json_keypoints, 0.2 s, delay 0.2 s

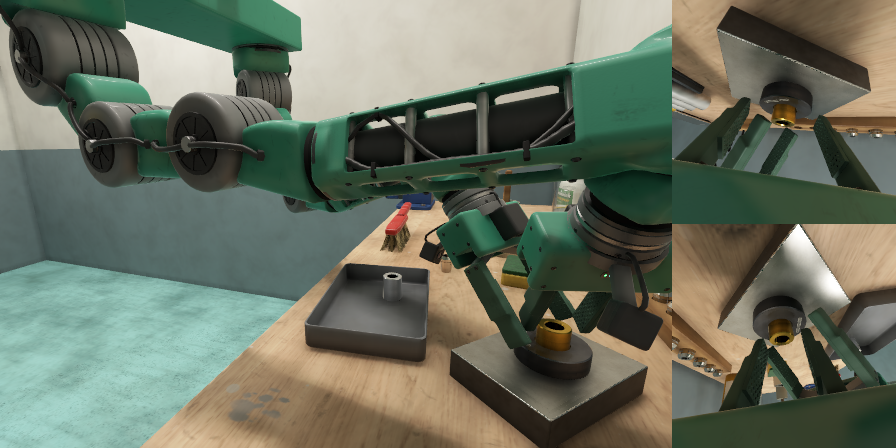R 623 -203 80, -14 48 -86, -96 -27 0, 44. L 613 -194 72, 53 -37 -76, 57 82 0, 86. Base. Camera 541 -601 278, -37 90 -24, 93 38 -3
{"right": {"points": [639.1, -260.8, 183.3, 653.5, -194.2, 79.6, 592.3, -211.3, 79.6]}, "left": {"points": [549.4, -149.9, 163.5, 643.1, -150.3, 71.8, 583.2, -237.2, 71.7]}, "base": [0.0, 0.0, 0.000]}

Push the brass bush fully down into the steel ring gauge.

{"right": {"points": [646.1, -283.4, 249.8, 660.5, -216.7, 146.1, 599.3, -233.8, 146.1]}, "left": {"points": [524.8, -133.0, 225.0, 618.6, -133.4, 133.4, 558.6, -220.3, 133.3]}}
